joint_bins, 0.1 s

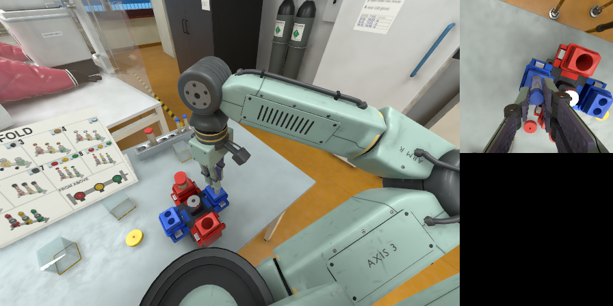R joints 88 107 -56 136 126 -100 17, 486 -63 194, 0 0 -100, -62 78 0, 16. Torso joints 618. Base. Head -17 46. Camera 233 -24 549, 67 -20 -72, -29 -96 0

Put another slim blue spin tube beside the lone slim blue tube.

128 125 123 132 123 131 129 1 128 128 128 128 128 128
